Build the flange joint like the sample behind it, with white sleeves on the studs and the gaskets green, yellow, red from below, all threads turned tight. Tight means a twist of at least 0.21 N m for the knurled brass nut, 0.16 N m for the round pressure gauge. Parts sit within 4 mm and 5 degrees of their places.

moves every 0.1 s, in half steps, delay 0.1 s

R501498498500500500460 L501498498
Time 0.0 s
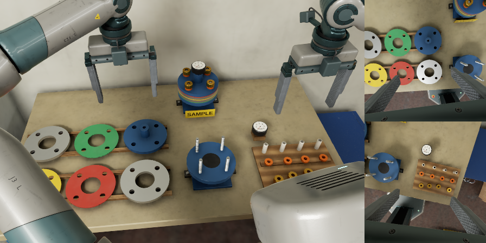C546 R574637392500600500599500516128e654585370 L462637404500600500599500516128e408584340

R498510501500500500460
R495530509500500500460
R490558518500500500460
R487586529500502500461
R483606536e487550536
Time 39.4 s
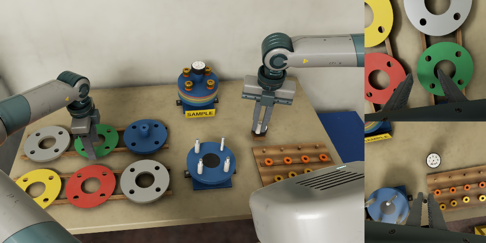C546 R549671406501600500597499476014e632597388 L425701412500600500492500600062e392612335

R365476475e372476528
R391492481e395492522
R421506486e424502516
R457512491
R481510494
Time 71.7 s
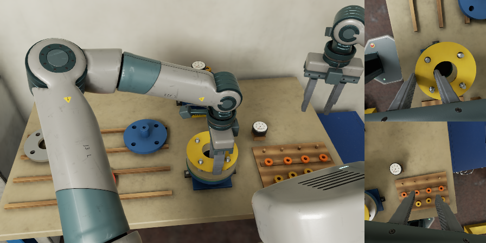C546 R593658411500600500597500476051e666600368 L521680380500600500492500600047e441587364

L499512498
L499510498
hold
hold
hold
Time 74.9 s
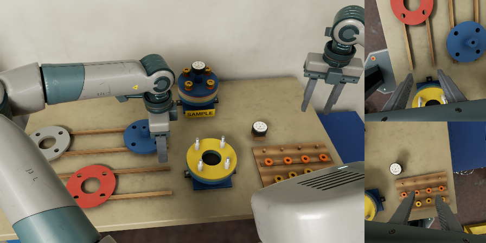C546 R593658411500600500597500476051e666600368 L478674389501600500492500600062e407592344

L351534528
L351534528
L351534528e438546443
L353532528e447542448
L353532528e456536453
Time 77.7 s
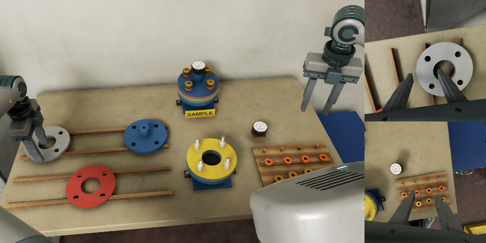C546 R593658411500600500597500476051e666600368 L384700409500600500492500600062e384618324

hold
L501514498
L499528498
L499532498e505510512
L499524498
hold
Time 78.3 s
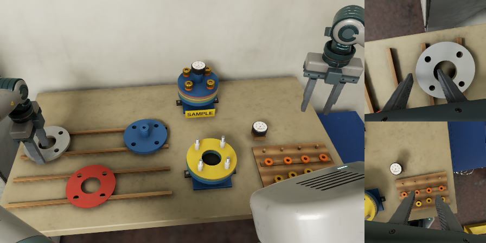C546 R593658411500600500597500476051e666600368 L384704408500600500492500600062e384619324

L501504498
hold
L502498499500500500468
L502498499
hold
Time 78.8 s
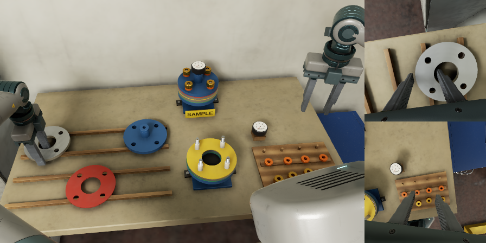C546 R593658411500600500597500476051e666600368 L384705409500600500492500600047e384619325

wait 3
L507476496
L521454494
L554436489
L587430481
L617434473
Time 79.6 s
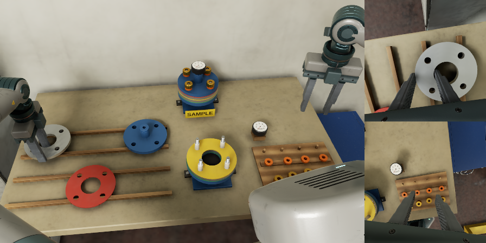C546 R592658411500600500597500476051e666600368 L388699408500600500492501600047e384616323

L635444470e506462495
L643452469
L646458467
L647458465
L646458467
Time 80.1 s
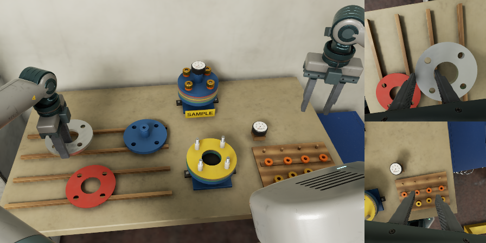C546 R593658411500600500597500476051e666600368 L413690403499600500492500600047e385610323

L647460465e527466533
L646460467e534462540
L646460467e540460546
L646460467e544460549
L646458467e551458553
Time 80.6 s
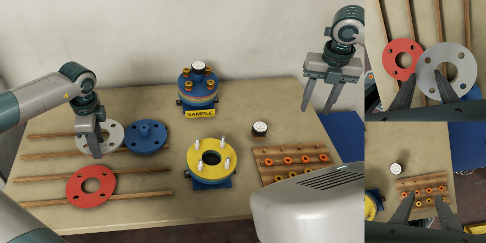C546 R593658411500600500597500476051e666600368 L440683397500600500492500600047e391602330

L646460467e556458557
L646460467e563456559
L644460467e569456561
L646462467e577456563
L647466465e585456564
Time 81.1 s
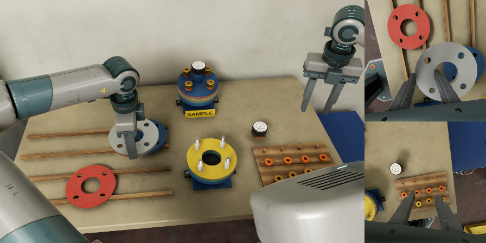C546 R593658411500600500597500476051e666600368 L468676391500600500492500600047e403594341

L647474465e591460566
L647478465e599462566
L647484465e605466566
L647488465e612468564
L644492467e615472560
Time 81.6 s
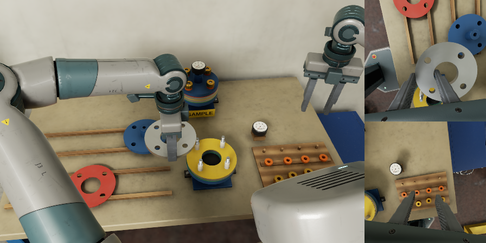C546 R593658411500600500597500476051e666600368 L496672385499600499492501600047e422586353

L640496468e615478556
L615506473e599488547
L586514478
L548514486
hold
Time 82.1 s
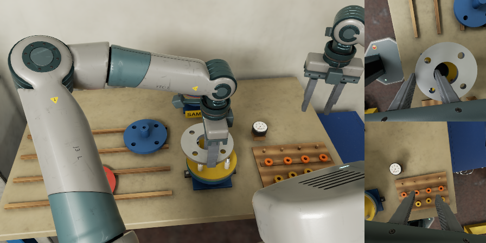C546 R593658411500600500597500476051e666600369 L519673380499600499492501600047e440583362

hold
hold
L501496498
hold
hold
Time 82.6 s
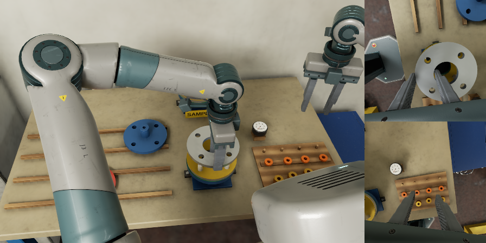C546 R593658411500600500597500476051e666600368 L521674380500600499492501600047e441583362

L498500499
L496504499
L496508499
L498510499
L498512499
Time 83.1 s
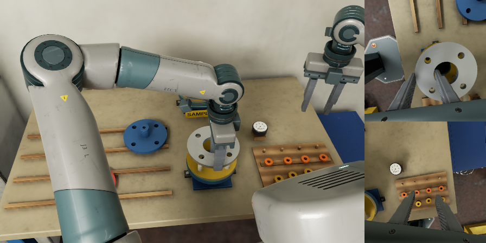C546 R593658411500600500597500476051e666600368 L521675380500600499492501600047e441584363

L499512498504500501500
L499512498
L499512498
L499512498
L499512498
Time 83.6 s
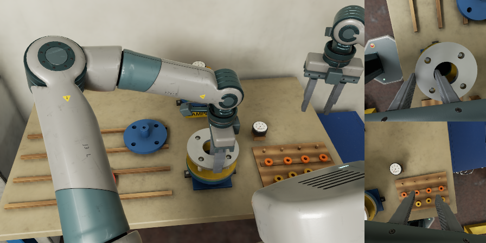C546 R593658411500600500597500476051e666600368 L521678380499600500492500600047e441585364

L499512498
L499510498
L499510498
L499510498
hold
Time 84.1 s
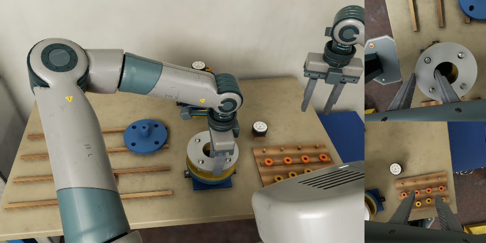C546 R593658411500600500597500476051e666600368 L521681380500600500492500600047e442587365

hold
hold
hold
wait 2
L496498499
L494498498
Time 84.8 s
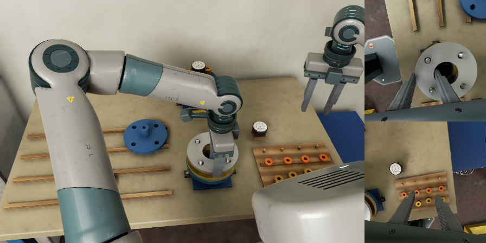C546 R593658411500600500597500476051e666600368 L521682380500600500492500600047e442588365

hold
hold
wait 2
L499510498
L499524498
L499528498
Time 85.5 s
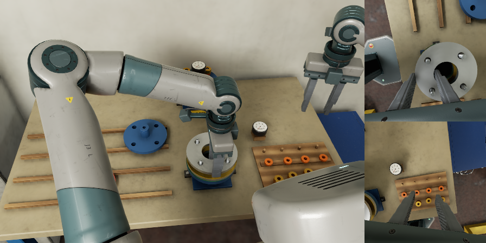C546 R593658411500600500597500476051e666600368 L520683380500600500492500600047e441589365

L498522499501500498511
L498512499
hold
L499502498500500500500
L499500498
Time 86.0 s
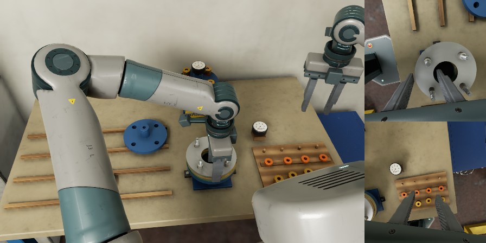C546 R593658411500600500597500476051e666600368 L520687380500600500492500600058e441591366

hold
hold
L499474498e500484492
L497446497e495470484
L490406497e485450468
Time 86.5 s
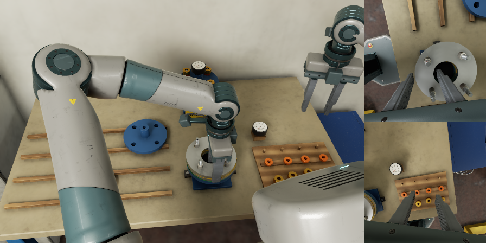C546 R593658411500600500597500476051e666600368 L520686380500600500492500600058e441589365

L477386493e471446460
L441404488e441458448
L405440483500500500504e409482443
L375486478e385510440
L360518478e376532439
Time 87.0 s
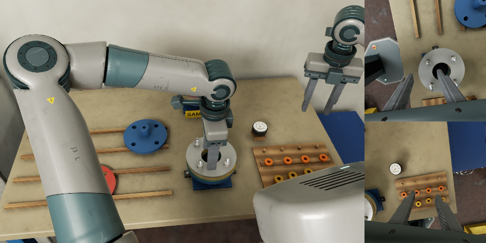C546 R593658411500600500597500476051e666600369 L512670379500600501492499600062e429582355

L355538476e376544435
L355548476e377552431
L356550477e381556424
L356552477e385560419
L356554477e391562412
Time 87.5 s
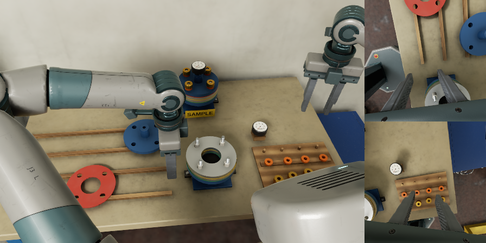C546 R593658411500600500597500476051e666600368 L484677375500600501492499600062e405591342

L356554477e397564406
L355554476e403564399
L356554477e412566398
L356552477e420564394
L356554477e428564392
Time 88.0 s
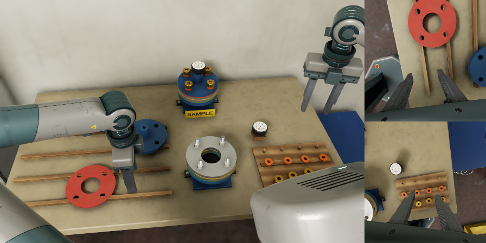C546 R593658411500600500597500476051e666600368 L457687371501600500492500600062e386603322

L358554477e440562396
L367556478
L393554482
L421548486
L455534490
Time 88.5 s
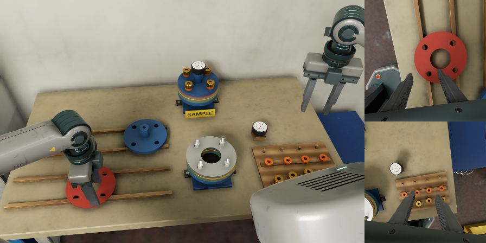C546 R593658411500600500597500476051e666600368 L432698368501600500492500600062e377614304

hold
L492506498
hold
hold
hold
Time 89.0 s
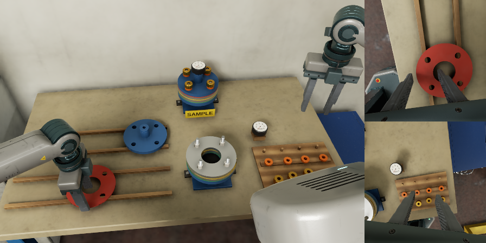C546 R593658411500600500597500476051e666600369 L428702367500600500492500600062e376616302

hold
hold
L504498499
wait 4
L502510499
L503520497
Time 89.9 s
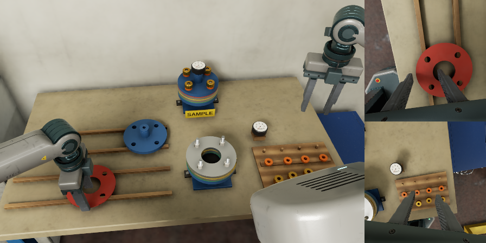C546 R593658411500600500597500476051e666600369 L428702367500600500492500600062e376616302

L503524497
L502518499
L502510499
hold
hold
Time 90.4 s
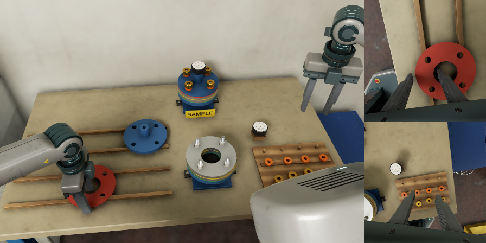C546 R593658411500600500597500476051e666600369 L429705367500600500492500600062e376617303

L501500498500500500479
hold
hold
hold
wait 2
L509476499500500500490
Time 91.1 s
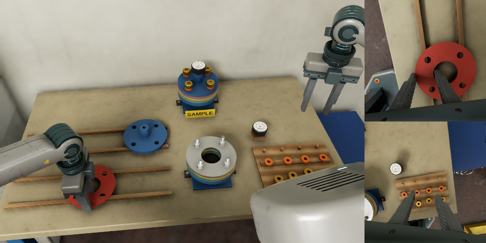C546 R593658411500600500597500476051e666600369 L429705367500600500492500600047e376617303

L523454501
L555432506e518460537
L587422510e533442564
L613422514e546432587
L629424516e557430599
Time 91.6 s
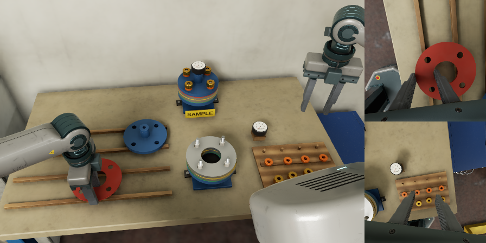C546 R593658411500600500597500476051e666600369 L439695369500600500492500600047e379610310

L635428516e566432604
L638428515e571432601
L638428515e580432600
L638430515e586430595
L640436516e596434596
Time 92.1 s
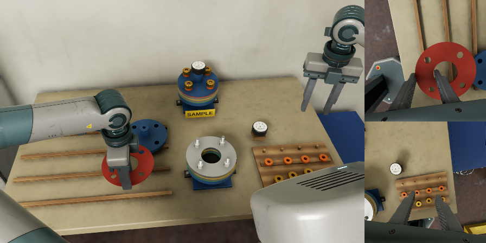C546 R593658411500600500597500476051e666600369 L465681372499600500492500600047e393597330

L641442516e605438595
L645454517e610444592
L647466518e620456593
L650478517e625464591
L650486517e631472586
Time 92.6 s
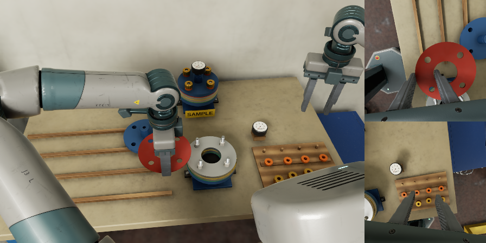C546 R593658411500600500597500476051e666600369 L492673376499600500492500600047e415586347

L650492517e632480580
L643498517e630488573
L619508514e610498559
L589516509e583506544
L551516503e548510527
